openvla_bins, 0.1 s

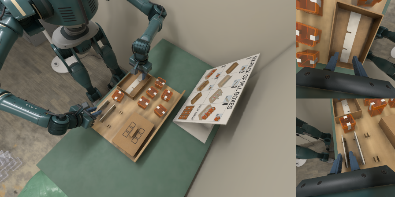R -255 62 728, 34 -17 93, 81 56 -19, 22. L -46 -131 822, -9 45 89, -81 -55 19, 44. Camera 739, 8 -43 -90

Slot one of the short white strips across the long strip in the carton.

128 128 128 128 128 128 51 127 131 134 130 128 128 101
